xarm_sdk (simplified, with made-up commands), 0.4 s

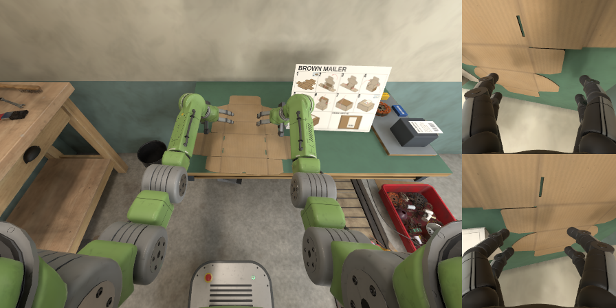R 751 -186 71, 53 23 -82, -8 97 22, 94, tips 18 -56 147, 18 54 147, -18 53 147, -18 -54 147. L 772 66 73, 55 -29 -78, 20 96 -21, 126, tips 18 74 147, 18 -74 147, -18 -74 147, -18 74 147. Base. Head 0 54. Camera 108 -1 705, 58 0 -81, 0 -100 0
right.set_servo_cartesian([751.5, -186.2, 70.9, 165.3, 32.0, 176.8])
right.set_gripper_position(632)
right.move_thumb(18.4, -55.7, 147.2)
right.move_index(18.4, 54.0, 147.4)
right.move_middle(-18.4, 53.4, 147.4)
right.move_ring(-18.4, -53.5, 147.4)
left.set_servo_cartesian([771.6, 66.1, 73.0, -165.0, 35.7, 177.3])
left.set_gripper_position(850)
left.move_thumb(18.4, 74.0, 146.6)
left.move_index(18.4, -74.1, 146.5)
left.move_middle(-18.4, -74.1, 146.5)
left.move_ring(-18.4, 74.0, 146.6)
base.move(0.0, 0.0, 0.0)
head.move(-0.1, 54.3)

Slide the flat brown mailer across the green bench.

right.set_servo_cartesian([752.4, -190.3, 64.9, 165.3, 32.1, 176.8])
right.set_gripper_position(671)
right.move_thumb(18.4, -57.6, 147.0)
right.move_index(18.4, 58.5, 146.8)
right.move_middle(-18.4, 57.8, 146.8)
right.move_ring(-18.4, -57.8, 146.8)
left.set_servo_cartesian([769.8, 62.8, 67.1, -165.0, 35.6, 177.3])
left.move_ring(-18.4, 74.1, 146.5)
base.move(0.0, 0.1, 0.0)
